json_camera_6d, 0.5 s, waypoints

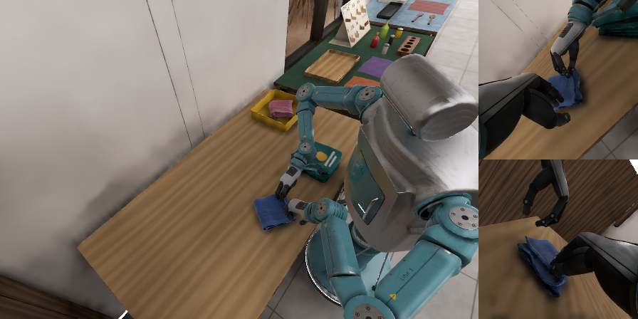R 180 159 1017, -24 87 44, -65 19 -73, 0, tips 15 41 126, 21 53 126, 4 52 127. L 214 220 905, 7 66 75, 70 50 -51, 25, tips 15 -27 124, 21 -67 126, 4 -67 125. Base. Camera 1719, -7 -66 -75
{"right": {"position": [0.180, 0.159, 1.017], "rotation": [0.716, 0.464, -0.521, -0.655, 0.189, -0.732], "gripper": 0.000, "thumb": [0.015, 0.041, 0.126], "index": [0.021, 0.053, 0.126], "middle": [0.004, 0.052, 0.127]}, "left": {"position": [0.214, 0.220, 0.905], "rotation": [0.708, -0.559, 0.432, 0.703, 0.499, -0.506], "gripper": 0.025, "thumb": [0.015, -0.027, 0.124], "index": [0.021, -0.067, 0.126], "middle": [0.004, -0.067, 0.125]}, "base": [0.000, 0.000, 0.000]}

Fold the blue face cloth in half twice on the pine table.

{"right": {"position": [0.182, 0.154, 1.022], "rotation": [0.739, 0.443, -0.508, -0.630, 0.188, -0.753], "gripper": 0.000, "thumb": [0.016, 0.060, 0.119], "index": [0.020, 0.043, 0.122], "middle": [0.004, 0.045, 0.123]}, "left": {"position": [0.214, 0.220, 0.906], "rotation": [0.708, -0.559, 0.432, 0.703, 0.499, -0.506], "gripper": 0.025, "thumb": [0.015, -0.027, 0.124], "index": [0.021, -0.067, 0.126], "middle": [0.004, -0.067, 0.125]}, "base": [0.000, 0.000, 0.000]}
